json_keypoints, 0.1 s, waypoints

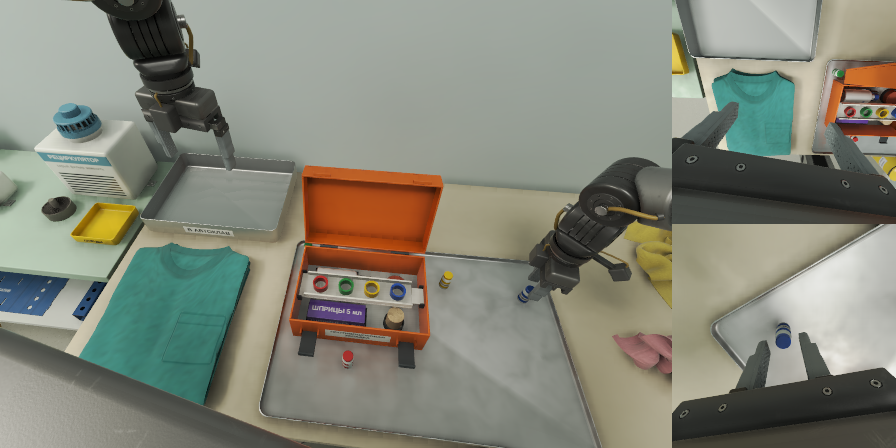R 583 -276 68, 0 -1 -100, -100 7 0, 38. L 494 395 321, 0 0 -100, 0 -100 0, 110. Base. Camera 123 24 690, 61 19 -77, 30 -95 0
{"right": {"points": [582.9, -275.5, 187.8, 611.6, -278.2, 67.8, 554.1, -274.3, 67.8]}, "left": {"points": [494.5, 395.0, 441.2, 494.4, 330.0, 321.3, 494.4, 460.0, 321.2]}, "base": [0.0, 0.0, 0.000]}

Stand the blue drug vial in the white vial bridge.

{"right": {"points": [583.9, -276.2, 167.6, 611.3, -277.7, 47.6, 556.7, -274.0, 47.6]}, "left": {"points": [494.5, 394.9, 441.2, 494.5, 329.9, 321.3, 494.4, 459.9, 321.2]}}
